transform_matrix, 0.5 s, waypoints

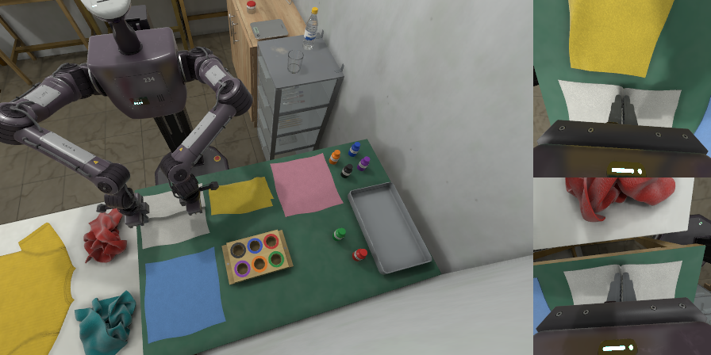R 538 -104 19, 1 0 -100, -100 1 -1, 2. L 537 99 19, 0 0 -100, 100 0 0, 2. Base. Camera 956 238 996, -44 14 -89, 24 97 3
right matrix: -0.006 -1.000 0.006 0.538 -1.000 0.006 0.000 -0.104 0.000 -0.006 -1.000 0.019; gripper: 0.002
left matrix: 0.001 1.000 -0.002 0.537 1.000 -0.001 0.005 0.099 0.005 -0.002 -1.000 0.019; gripper: 0.002
base: 0.000 0.000 0.000

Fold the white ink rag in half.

right matrix: -0.006 -0.999 0.052 0.548 -1.000 0.006 0.000 -0.105 0.000 -0.052 -0.999 0.063; gripper: 0.001
left matrix: 0.001 0.998 0.055 0.548 1.000 -0.002 0.007 0.099 0.007 0.055 -0.998 0.062; gripper: 0.000
